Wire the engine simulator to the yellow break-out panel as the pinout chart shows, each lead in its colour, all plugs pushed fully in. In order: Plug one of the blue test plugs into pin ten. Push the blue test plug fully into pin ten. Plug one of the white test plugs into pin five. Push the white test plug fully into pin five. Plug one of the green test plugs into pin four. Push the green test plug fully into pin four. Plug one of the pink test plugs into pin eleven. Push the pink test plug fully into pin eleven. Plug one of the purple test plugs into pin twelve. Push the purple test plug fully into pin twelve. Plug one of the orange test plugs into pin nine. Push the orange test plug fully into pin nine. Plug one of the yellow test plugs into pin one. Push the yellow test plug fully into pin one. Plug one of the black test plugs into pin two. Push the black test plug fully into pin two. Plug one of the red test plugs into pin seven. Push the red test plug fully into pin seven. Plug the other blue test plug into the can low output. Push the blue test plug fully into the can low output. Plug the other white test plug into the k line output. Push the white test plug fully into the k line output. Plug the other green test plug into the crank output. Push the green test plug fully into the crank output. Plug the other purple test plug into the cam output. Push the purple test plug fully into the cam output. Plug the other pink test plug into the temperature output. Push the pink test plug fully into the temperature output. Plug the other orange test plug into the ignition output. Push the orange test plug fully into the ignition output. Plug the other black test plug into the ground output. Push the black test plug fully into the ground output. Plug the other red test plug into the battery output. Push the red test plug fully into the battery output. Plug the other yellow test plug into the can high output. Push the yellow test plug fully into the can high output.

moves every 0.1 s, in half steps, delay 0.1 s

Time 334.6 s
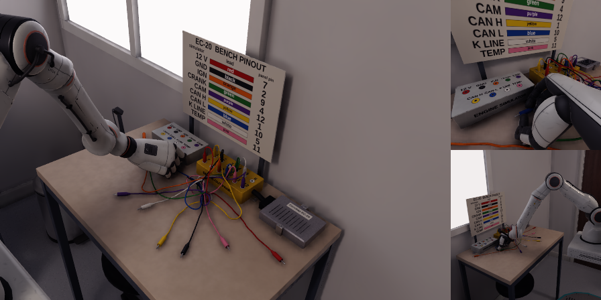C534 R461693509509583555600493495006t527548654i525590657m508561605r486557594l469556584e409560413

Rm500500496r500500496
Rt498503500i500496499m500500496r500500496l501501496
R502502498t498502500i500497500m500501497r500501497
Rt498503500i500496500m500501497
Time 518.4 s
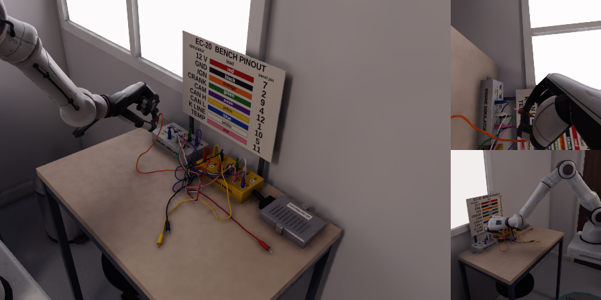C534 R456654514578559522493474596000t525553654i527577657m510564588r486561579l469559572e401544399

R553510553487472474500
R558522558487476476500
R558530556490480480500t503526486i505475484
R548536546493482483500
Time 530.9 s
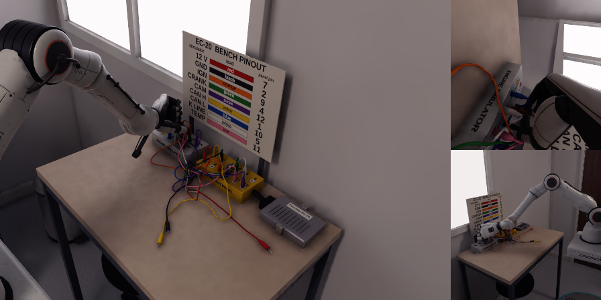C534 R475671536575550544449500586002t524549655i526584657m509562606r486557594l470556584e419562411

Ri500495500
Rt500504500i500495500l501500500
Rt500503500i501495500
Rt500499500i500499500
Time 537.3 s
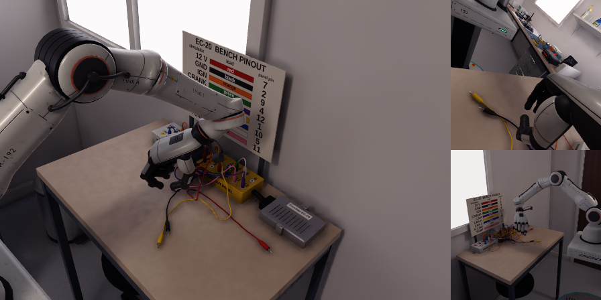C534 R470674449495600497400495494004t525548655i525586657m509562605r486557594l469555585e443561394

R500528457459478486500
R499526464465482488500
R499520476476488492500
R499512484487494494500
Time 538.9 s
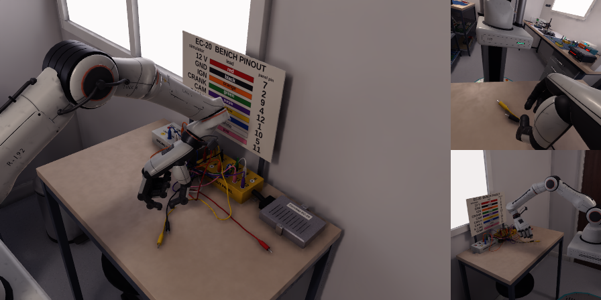C534 R470680439506595470402500480004t525548655i525586657m509562605r486557594l469555585e441567402

R503510485503508506500t500503499i500496498m500500499r500500499l501500499
R507516474503514507500t500501500i500498500m499500500l501500500
R508520466506522509500m500500501
R509524462506526509500
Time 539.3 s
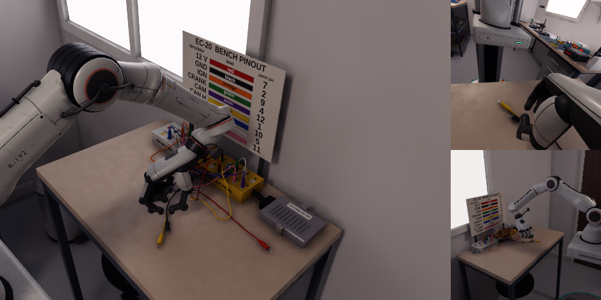C534 R471683436500596471401497488001t525550654i525584657m509561605r486557594l470555584e444568400

R509524462506524509500
R506526468506520509500
R504524477505514507500
R502518487503508504500
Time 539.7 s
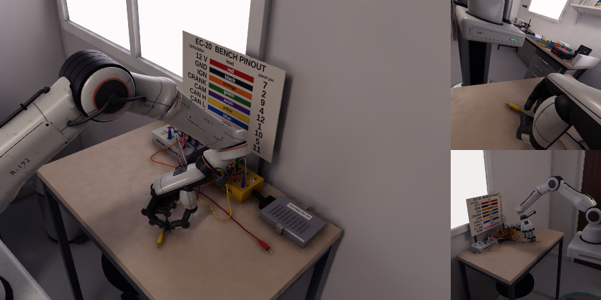C534 R472690429488596476401489506001t525550655i525584657m509561606r486557594l470555585e451569394

R501514494
R498510498
R498508498
hold
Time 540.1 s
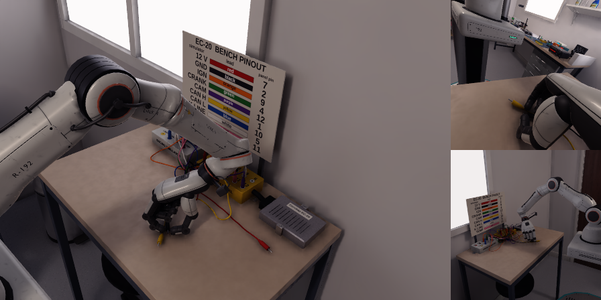C534 R472692428487596477401489507001t525550655i525583657m509561606r486557594l470555585e452571394

hold
Rt500502500i500497500
Rt500505500i501495500
hold
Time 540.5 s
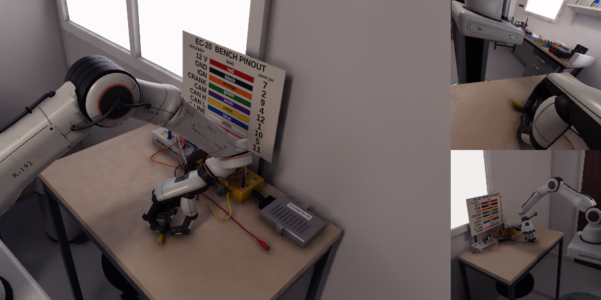C534 R472692428487596477401489507000t525552655i526580656m509561606r486557594l470555585e452571394

Rt500504500i501496501
Rt500503500i500496501
Rt500503500i500496500
Rt500504500
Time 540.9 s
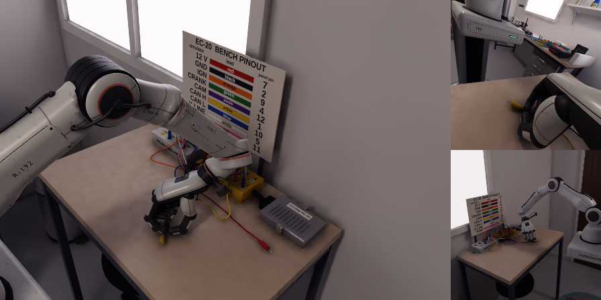C534 R472692428487596477401489507000t525556655i527575657m509562606r486557594l470555585e452571394

R504498499502492498500t501506497i501494497m500500498r500500499l500501499
R510496500501484496500t502516491i503484491m500500496r500500496l500501497
R515494501501476496500t503521487i504479486m500499495r500500496l501500496
R517494503501472496500t502517489i503483489m500500495r500500496l501501496
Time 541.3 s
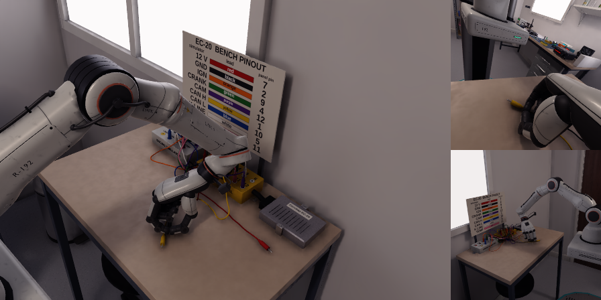C534 R474692428492597477400491496000t525558655i527574657m509561602r486557590l470556582e451571395

R519496502501470494500t501513492i502487492m500500495r500500496l501501496
R519498502501470494500t501511493i501489493m500500496r500500496l501501497
R519498502501468494500t501512493i501488493m500500496r500501496l500501497
R519498502501468494500t502511494i502489494m500500496r500501496l500501497
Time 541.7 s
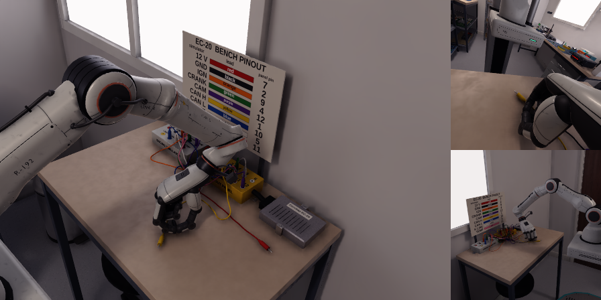C534 R479692429501597477404495473000t524557655i527574657m509561596r486557585l470557577e449573399

R517498503501470494500t502513493i502488493m500500496r499501496l500501497
R518500501501472494500t502512493m500500496r499501496l500501497
R518502501501476494500t502513493m500501497l500501497
R516504501501482496500t502509495i502492495r500501499l500501499
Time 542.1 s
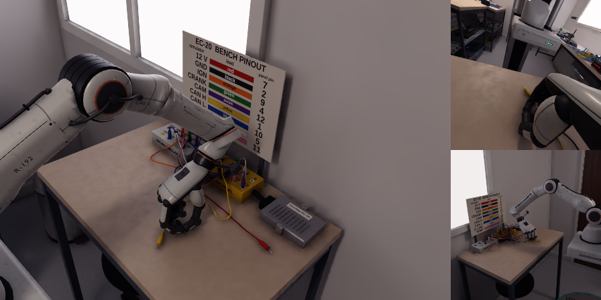C534 R484692430510597479411499454000t524557655i527574657m510562591r486558581l469559573e447573401

R510502500t501503499i501497499m500500501r500500501l500500501
Rt500499500i500501500m500499502
Rt500498500l501499501
Rt500498500i499502500
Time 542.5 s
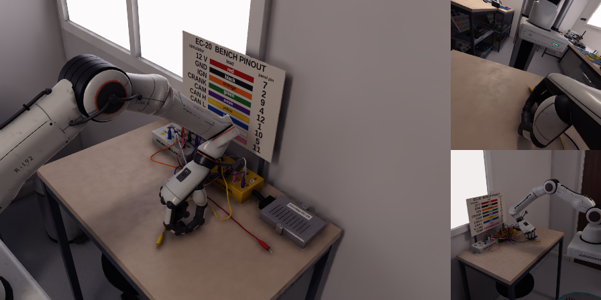C534 R485692430511597480413500450000t524557655i527574657m509561592r486558582l469559574e447573402

Rt500497500i499503500
Rt500494500i499507500m500500503r500499503l501498503
Rt500493500i499509500m500501506r500500505l501497504
Rm500500505r500499504l501498508
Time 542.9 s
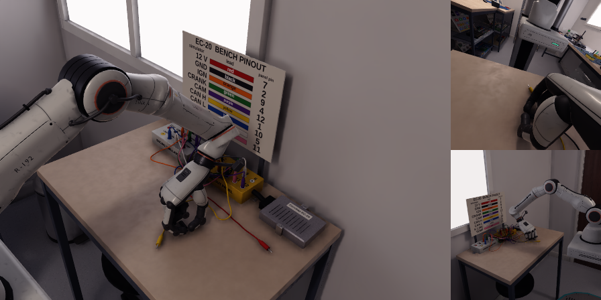C534 R485692430511597479413500450000t524550655i526582657m510561595r486557585l470556577e447573402

Rr500500503
Rm499500503r500500503l500501504
Rm499500503r500500503l500500502
R500496498m500500503r500500503l500500502
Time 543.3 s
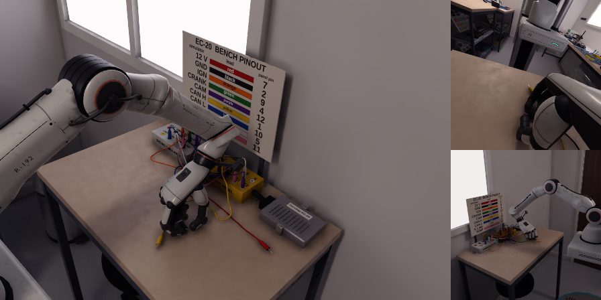C534 R485692430511597479413500450004t524548655i525585657m509561600r486557589l469556583e447573402

R498488498m500500503r500500503
R496478501500498500500m500500503r500500503
R490468512498494498500m500500503
R484460521495490497500m500501503
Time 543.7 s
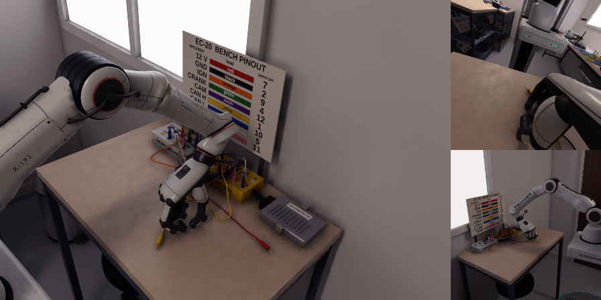C534 R485689431512597479414500449004t524548655i525586657m509561603r486557593l469556585e446572401

R475460531493488495500
R472466534493486495500
R477476529495488497500
R483482519496492499500
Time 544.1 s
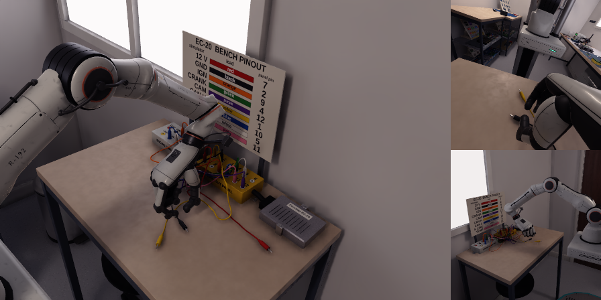C534 R479681438518596477420500441004t524548655i525586657m509562605r486557593l469556585e439569405

R491490508498496498500
hold
hold
R503510495
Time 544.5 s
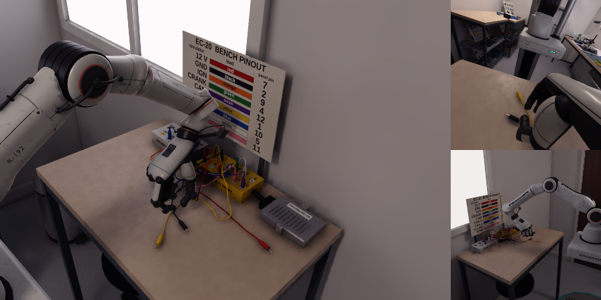C534 R478680439519595476421500439004t524548655i525586657m509562605r486557593l469556585e438569406

R505522493500502502500
R508534488500506502500
R510542486500506500500
R508540486500504500500
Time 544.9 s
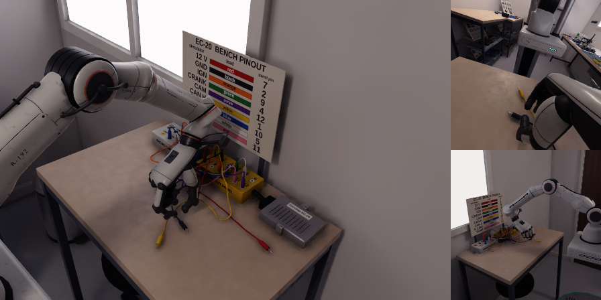C534 R480687438517595475419499442004t524548655i525586657m509562605r486557593l469556585e440573407

R506534489500502500500
R505520493
R501512496
R499508496
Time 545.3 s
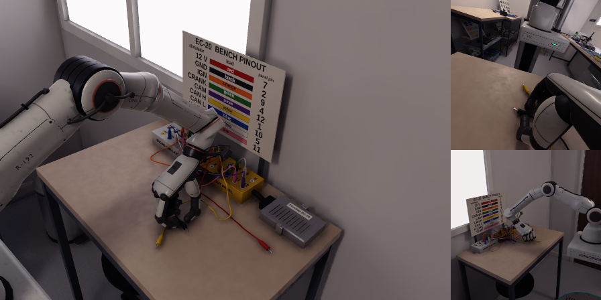C534 R481692436517595474418499443004t524548655i525586657m509562605r486557593l469556585e442576407

R499508496
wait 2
Rt500502500i500497500
Rt500504500i500495500
hold
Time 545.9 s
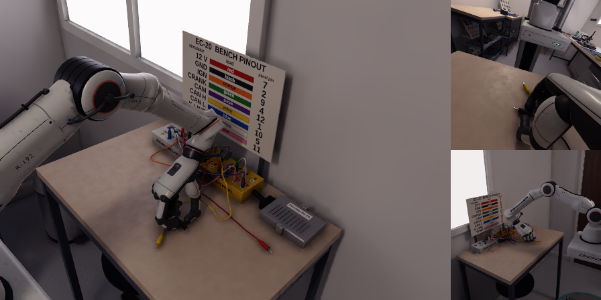C534 R481693436517595475418500442002t525549654i525584657m509562605r486557593l469556585e442577408

Ri501495500
Rt500503500i500500501
Rt500507497i501492496m500500498r500500499l501500498
Rt502516491i503484490m500500495r500500496l501500496
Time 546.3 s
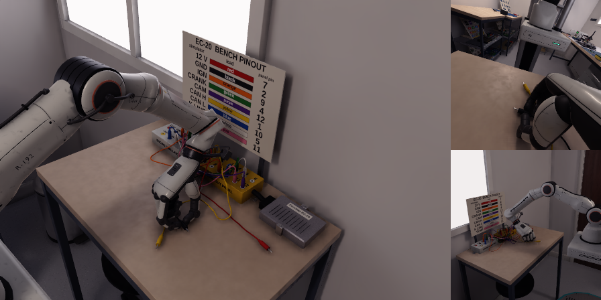C534 R481693436517595475418500442000t525552654i526581657m509562605r486557593l470556585e442577408

Rt503523487i505477485
Rt502519489i504481488m500500495r500500496l501501496
Rt502521489i504480488m500500496r500500496l501501496
R500502498t503521489i504479488m500500496r500501496
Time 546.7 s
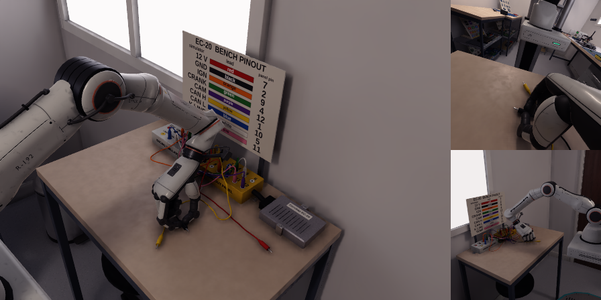C534 R481693436517595475418499442000t525554653i527579655m509562599r486557588l470556579e442577408

Rt503522489m500500496r499501496l500501497
Rt503522488i504478487m500500496r499501496l500501497
Rt503523487m500500496r499501496l500501497
Rm500501496l500501497
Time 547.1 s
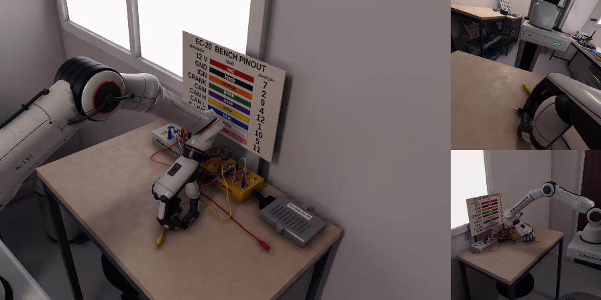C534 R481693436517595475418499442000t525554653i527578655m509562594r486557584l470558576e442577408

Rr500502498l500501498
Rm500502498
hold
R500496498r499502499
